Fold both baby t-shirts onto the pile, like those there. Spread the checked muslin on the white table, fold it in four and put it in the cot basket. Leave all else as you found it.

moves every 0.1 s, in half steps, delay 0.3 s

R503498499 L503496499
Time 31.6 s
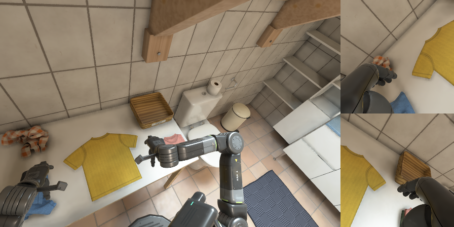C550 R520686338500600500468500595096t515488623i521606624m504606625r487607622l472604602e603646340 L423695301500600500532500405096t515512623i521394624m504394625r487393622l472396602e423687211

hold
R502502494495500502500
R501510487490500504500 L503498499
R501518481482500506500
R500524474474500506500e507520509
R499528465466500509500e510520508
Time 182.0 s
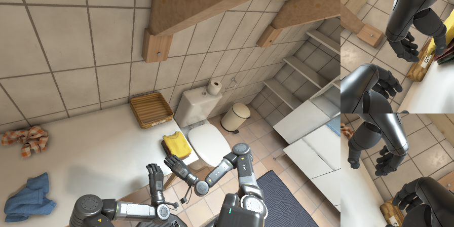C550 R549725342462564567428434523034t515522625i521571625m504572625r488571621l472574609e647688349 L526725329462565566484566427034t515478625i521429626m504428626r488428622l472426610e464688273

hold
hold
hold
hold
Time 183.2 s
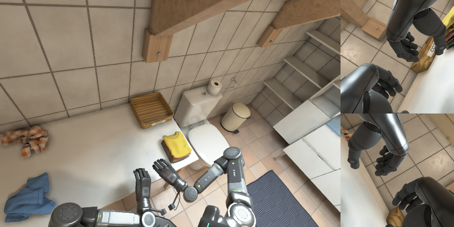C550 R537725336462564567429434523034t515522625i521571625m504572625r488571621l472574609e634688343 L513725322462565566484566427034t515478625i521429626m504428626r488428622l472426610e451688266

L487502510492494503500e496514490
L481504514489492506500e495518485
L476504516486492507500e494518482
L471508518484490508500e493522480
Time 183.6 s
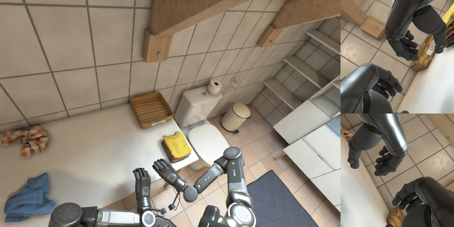C550 R537725335462564567429434523034t515522625i521571625m504572625r488571621l472574609e634688343 L512726323461565565484564425034t515478625i521429626m504428626r488428622l472426610e451689266

L464510519480488507500e492526477
L457512521476488505500e492528473
L450512520474490504500e489528469
L443512517472490505500e491530466
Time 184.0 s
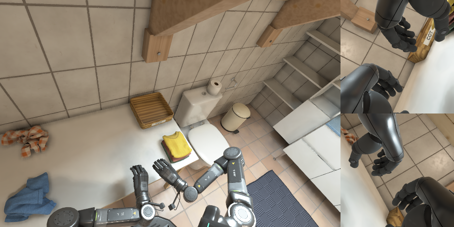C550 R537725336462564567429434523034t515522625i521571625m504571625r488571621l472574609e634688343 L507727326454569555486556418034t515478625i521429626m504428626r488428622l472426610e450693262

L437514515469492502500e490532461
L430514512468494499500e490530457
L423514507469496496500e489530454
L417514502470498494500e490530450
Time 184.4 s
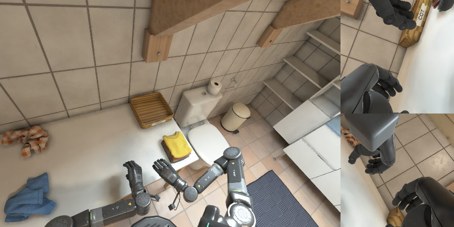C550 R537725336462564567429434523034t515522625i521571625m504572625r488571621l472574609e634688343 L497731330447576537492539408034t515478625i521429626m504428626r488428622l472426610e448699256

L411514495470500489500e490530446
L409510490473502487500e491526444
L403510483476504485500e491524444
L399508477480506485500e491520444
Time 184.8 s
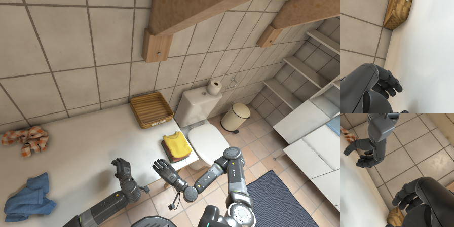C550 R537725336462564567429434523034t515522625i521571625m504571625r488571621l472574609e634688343 L481735331448584516495516401034t515478625i521429626m504428626r488428622l472426610e446705247

L395504467481506483500e492516442
L394498458482506481500e493510445
L397494446483506480500e492506447
L404492438485508479500e490502450
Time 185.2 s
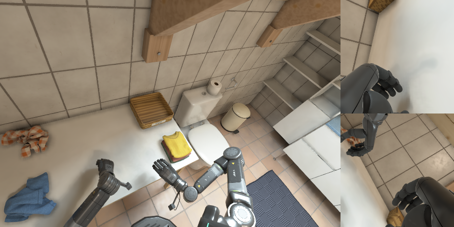C550 R537725335462564567429434523034t515522625i521571625m504571625r488571621l472574609e634688343 L462737328458591501494498400034t515478625i521429626m504428626r488428622l472426610e444710235

L413486433488510478500e492498453
L423478431490512476500e494496458
L434472431495516476500e494494463
L445470436500518478500e493494465
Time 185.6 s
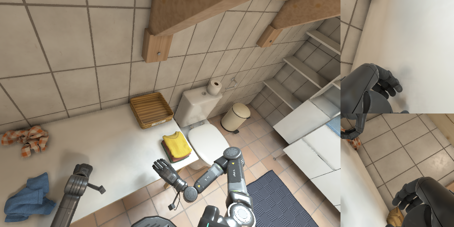C550 R536725335462564567429434523034t515522625i521571625m504571625r488571621l472574609e634688343 L441737317471595491487487402034t515478625i521429626m504428626r488428622l472426610e442711224

L452466439504518480500e493492469
L459464444508516482500e495492472
L467462449509516484500e495492476
L474464459512514488500e496494479
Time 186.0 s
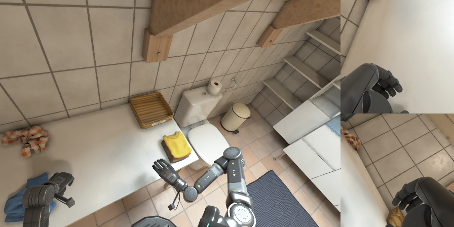C550 R536725335462564567429434523034t515522625i521571625m504571625r488571621l472574609e634688343 L427732303487599491475487404034t515478625i521429626m504428626r488428622l472426610e441710216

L480468465511512489500e496494483
L484474471509510493500
L489480480509508495500
L495488487
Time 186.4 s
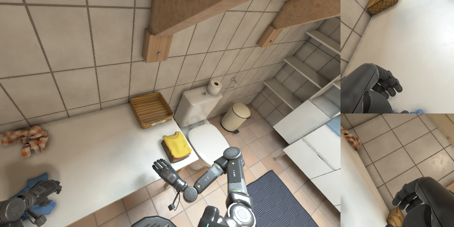C550 R536725335462564567429434523034t515522625i521571625m504571625r488571621l472574609e634688343 L420725292498600499463498407034t515478625i521429626m504428626r488428622l472426610e440709210

L498494495501502498500
L501496498
hold
hold
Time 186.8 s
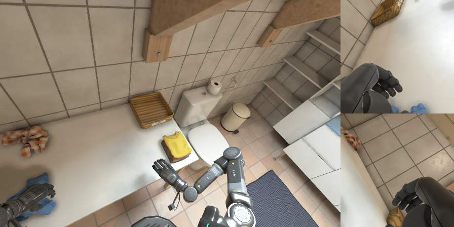C550 R536725335462564567429434523034t515522625i521571625m504571625r488571621l472574609e634688343 L417721288502600505458505410034t515478625i521429626m504428626r488428622l472426610e440708207

hold
hold
L504498502
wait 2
L504496502
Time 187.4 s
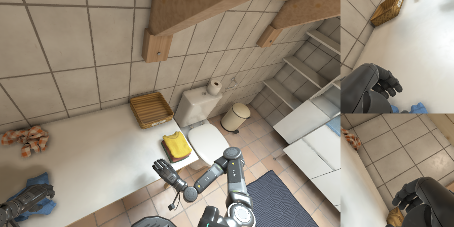C550 R536725335462564567429434523034t515522625i521571625m504572625r488571621l472574609e634688343 L417721288503600505457505410034t515478625i521429626m504428626r488428622l472426610e440708208

hold
L503498499
L501504498
L502514496m500501500
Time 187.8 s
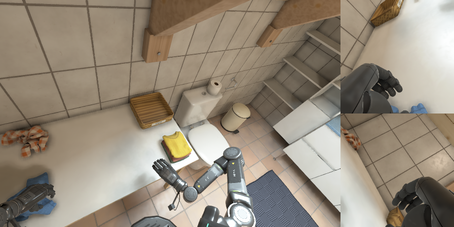C550 R536725335462564567429434523034t515522625i521571625m504571625r488571621l472574609e634688343 L417721288503600505457505410034t515478625i521429626m504428626r488428622l472426610e440708208

L500522494
L500526494t500499500r500501500l500501500
L500528494499500502500
L500528496i500501500
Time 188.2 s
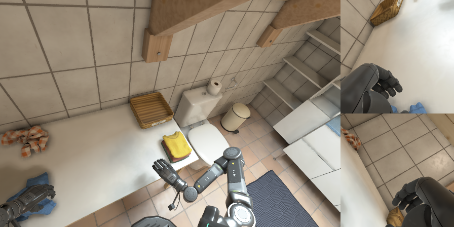C550 R536725335462564567429434523034t515522625i521571625m504572625r488571621l472574609e634688343 L417724288503600505457505410034t515478625i521429626m504429626r488428622l472426610e440709207

L500530494
L500530496m500501500
L502528496
L502528496497500501500
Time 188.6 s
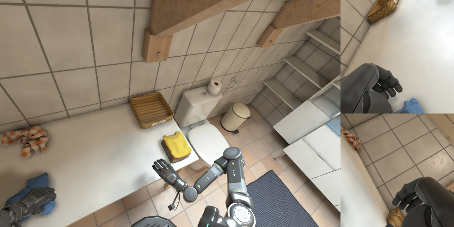C550 R536725335462564567429434523034t515522625i521571625m504571625r488571621l472574609e634688343 L417730287502600504457505410033t515477625i521430626m504429626r488429622l472427610e442710205

L502526496
L503524499
L502520501
L502518501
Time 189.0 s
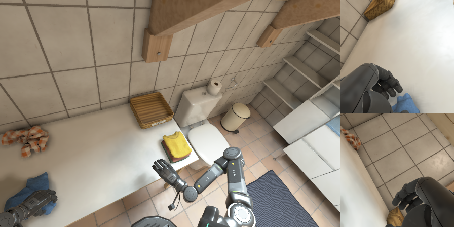C550 R536725335462564567429434523034t515522625i521571625m504571625r488571621l472574609e634688343 L417736286502600503457503410032t515477625i521430626m504430625r488429622l472427610e443712204

L500516500
L502512501
L503510499
L503508499t500499499
